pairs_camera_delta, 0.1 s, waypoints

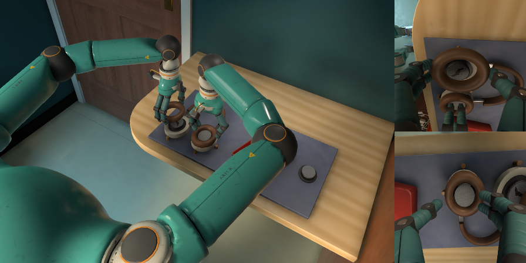R 32 -7 1024, -3 69 72, -85 -40 35, 59, tips 0 -39 145, 12 38 147, -12 38 147. L -83 -70 1072, -1 69 72, 54 -61 59, 87, tips 0 54 145, 12 -50 147, -12 -50 147. Base. Camera 816, 2 -69 -72

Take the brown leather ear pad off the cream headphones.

R: position x=-29 y=-17 z=+9 rotation rx=-0.8 ry=+0.2 rz=-0.8 grip=-7 thumb thumb_x=+0 thumb_y=+8 thumb_z=-1 index index_x=+0 index_y=-6 index_z=-1 middle middle_x=+0 middle_y=-6 middle_z=-1 | L: position x=-44 y=-22 z=+17 rotation rx=-0.1 ry=-0.6 rz=-0.7 grip=-15 thumb thumb_x=+0 thumb_y=-37 thumb_z=-5 index index_x=+0 index_y=+30 index_z=-3 middle middle_x=+0 middle_y=+29 middle_z=-3 | base forward=+0 left=+0 turn_left=+0.0
